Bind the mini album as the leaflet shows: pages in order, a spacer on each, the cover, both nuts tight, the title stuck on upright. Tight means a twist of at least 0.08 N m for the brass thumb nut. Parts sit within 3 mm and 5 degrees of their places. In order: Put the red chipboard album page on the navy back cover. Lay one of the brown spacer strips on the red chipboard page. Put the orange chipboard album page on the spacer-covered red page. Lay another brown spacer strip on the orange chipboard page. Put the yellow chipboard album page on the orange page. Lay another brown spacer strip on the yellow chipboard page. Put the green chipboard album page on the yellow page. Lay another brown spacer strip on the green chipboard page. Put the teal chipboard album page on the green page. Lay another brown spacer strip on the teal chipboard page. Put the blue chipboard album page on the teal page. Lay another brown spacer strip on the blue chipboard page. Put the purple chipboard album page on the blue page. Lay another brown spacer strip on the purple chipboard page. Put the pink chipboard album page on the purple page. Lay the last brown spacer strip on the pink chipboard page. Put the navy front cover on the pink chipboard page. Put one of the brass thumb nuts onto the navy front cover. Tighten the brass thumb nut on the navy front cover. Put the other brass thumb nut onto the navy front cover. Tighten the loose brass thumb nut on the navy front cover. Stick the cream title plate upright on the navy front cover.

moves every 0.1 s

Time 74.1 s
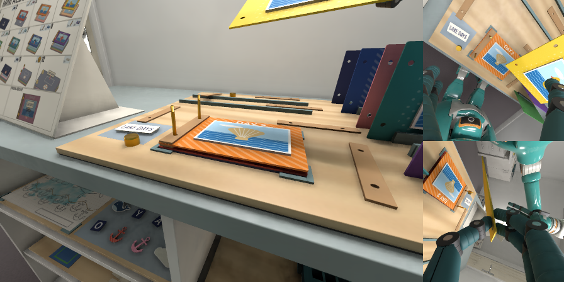C525 R547474316408524470486406468000t500492644i512507646m488505645e619453262 L493469311514599499593487534126t500582641i512419643m488419643e411424304 E513525

R466511488483501508500t500522487i500476486m500485492 L502501499498481497500
R467512488483501508500 L502501499498482497500
R468511488483501507500 L502500499499482496500
R473508489486501506500 L503499498499482496500e495495494
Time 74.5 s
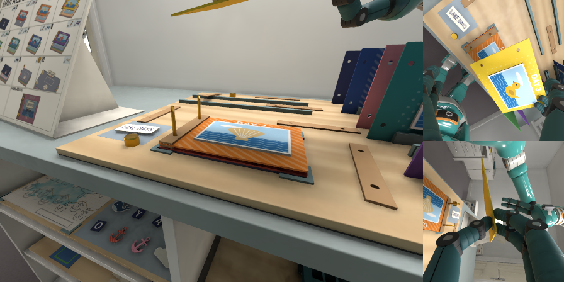C525 R533479311406505467497400494000t500492644i512507646m488505645e618459264 L494469311519598501579484559126t500582641i512419643m488419643e409424303 E513525

R481506492491501505500 L503500498498482497500
R491503496495500503500 L503503498498482497500
L504507498499482497500
R499500501500500500500 L504509498499481497500
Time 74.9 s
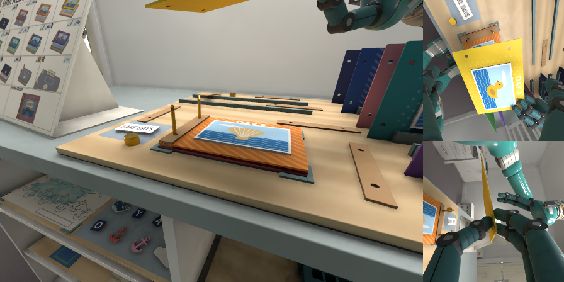C525 R529479310406500467500400500000t500492644i512507646m488505645e617462265 L496471310523597505559482579126t500582641i512419643m488419643e407422301 E513525

L505510497498482497500
R500500500 L505509498499486497500
L503507498499490498500
L501504499
